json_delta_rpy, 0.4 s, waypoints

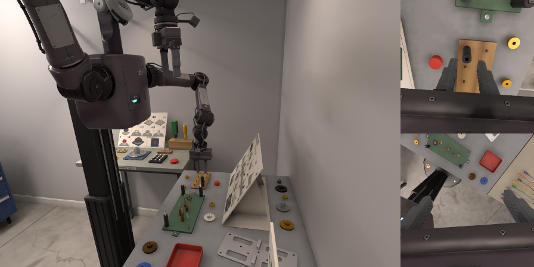R 333 -135 606, 0 0 -100, 59 -81 0, 110. L 332 190 100, 0 0 -100, -100 0 0, 30. Base. Camera 579 -796 622, -23 93 -30, 97 22 -5

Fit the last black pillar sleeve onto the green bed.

{"right": {"position": {"x": 1.1, "y": -2.4, "z": -0.5}, "rotation": {"roll": 0.1, "pitch": 0.0, "yaw": 0.0}}, "left": {"position": {"x": 0.1, "y": 2.8, "z": -63.5}, "rotation": {"roll": 0.2, "pitch": 0.0, "yaw": 0.0}}}
